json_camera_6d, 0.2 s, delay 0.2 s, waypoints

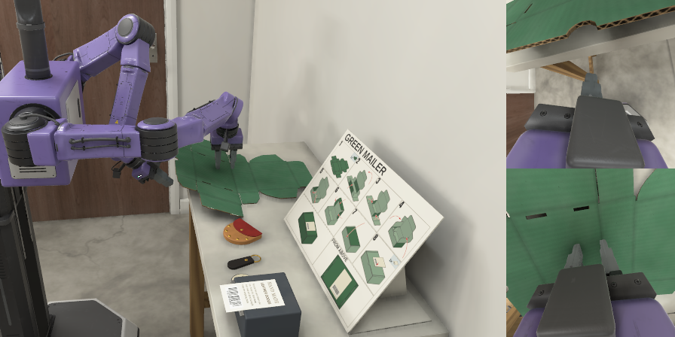R -89 -15 1527, -8 77 63, 98 -4 18, 35. L -270 43 1518, 59 54 61, -4 77 -64, 0. Base. Camera 1606, 6 -89 -46
{"right": {"position": [-0.089, -0.015, 1.527], "rotation": [-0.166, -0.634, 0.755, 0.983, -0.044, 0.179], "gripper": 0.035}, "left": {"position": [-0.270, 0.043, 1.518], "rotation": [0.809, -0.348, -0.474, -0.042, 0.770, -0.637], "gripper": 0.000}, "base": [0.000, 0.000, 0.000]}

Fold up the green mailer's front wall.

{"right": {"position": [-0.098, -0.001, 1.535], "rotation": [-0.164, -0.632, 0.758, 0.983, -0.037, 0.182], "gripper": 0.036}, "left": {"position": [-0.269, 0.043, 1.518], "rotation": [0.809, -0.347, -0.475, -0.043, 0.770, -0.637], "gripper": 0.000}, "base": [0.000, 0.000, 0.000]}
